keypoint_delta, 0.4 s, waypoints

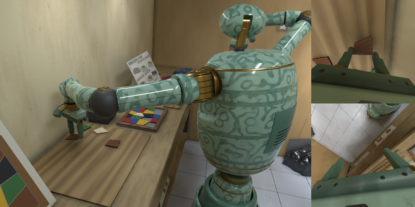R 476 274 1291, 0 100 0, -77 0 -64, 110. L -324 528 847, 0 100 0, -80 0 60, 54. Base. Camera 585, 2 40 92, 100 -4 0

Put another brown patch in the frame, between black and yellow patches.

R500500500 L566496551547500523457499477 B500500500
